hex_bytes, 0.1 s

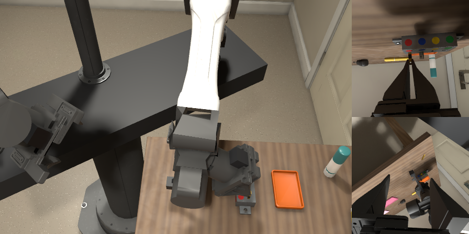R -199 522 358, 56 81 15, 48 -47 74, 75. L 145 660 323, 80 59 -6, 6 2 100, 5. Camera 708, 0 79 62, 100 0 0

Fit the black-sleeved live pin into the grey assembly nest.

80080080080080080000082A7FF81F7F87FF807FF6
